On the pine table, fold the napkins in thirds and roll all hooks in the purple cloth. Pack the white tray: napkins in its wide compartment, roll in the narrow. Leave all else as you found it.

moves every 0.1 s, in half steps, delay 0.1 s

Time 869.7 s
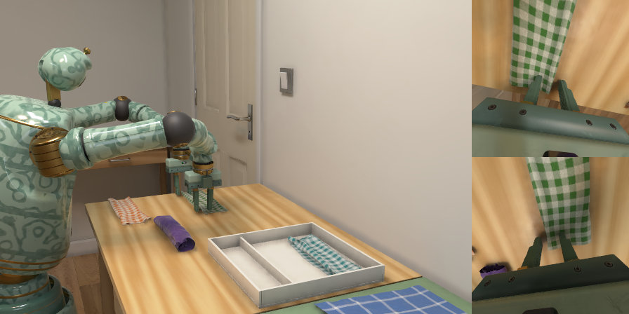C512 R473625639498600505591500541034e462548569 L451625687503600493409500460034e390552727

hold
hold
hold
R500498500500500500496 L500498500500500500496
R503498500 L503498500
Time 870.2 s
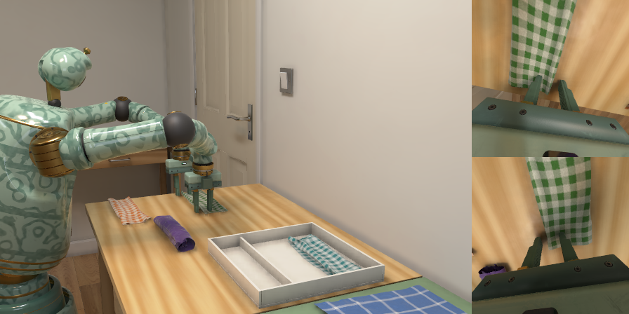C512 R473625639498600505591500541034e462548569 L451625687503600493409500460034e390552727

R503500500500500500496 L503500500500500500496
L503500500
R501498502500500500496 L501498502500500500496
R501498502 L501498502
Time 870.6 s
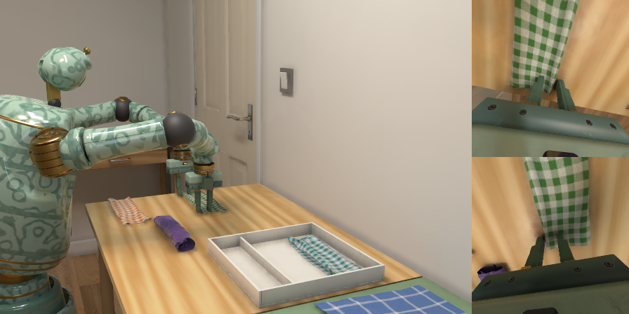C512 R474625639498600505591500540022e462548570 L452625688503600493409500459022e391552727

R501498502500500500496 L503500500500500500496
R503500500
R503498500500500500496 L502498499500500500496
R503498500 L501498502
